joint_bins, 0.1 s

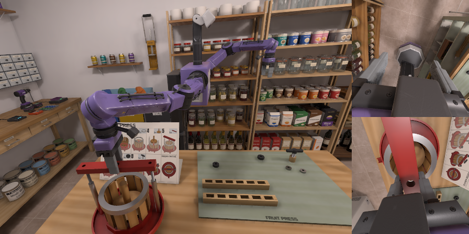R joints 101 89 -118 39 149 -127 86, -123 -817 271, 0 2 -100, -22 98 2, 36. L joints 130 38 60 85 -24 -110 87, 543 213 369, 0 0 -100, 22 -98 0, 94. Torso joints 837. Base. Camera 199 -1191 625, -25 88 -40, 97 24 -7

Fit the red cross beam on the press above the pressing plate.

129 127 129 129 126 129 127 0 128 128 128 128 128 128 128 255 128 128 128 128
